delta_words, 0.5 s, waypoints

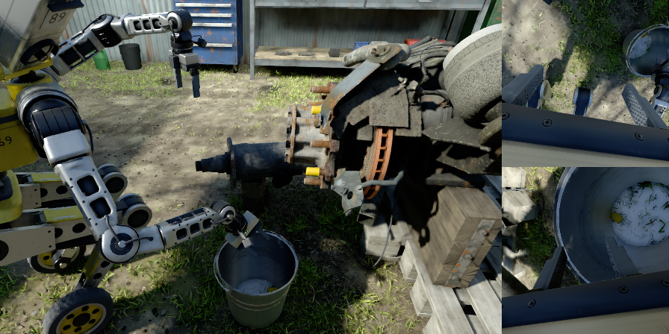R 27 776 697, 53 83 16, -64 52 -57, 55. L -215 355 1007, 0 100 0, 62 0 -78, 110. Camera 1096, 0 56 83, 100 0 0

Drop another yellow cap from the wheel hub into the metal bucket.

R right 27 up 191 away 58 tipnear 9 ccw 4 tipright 21
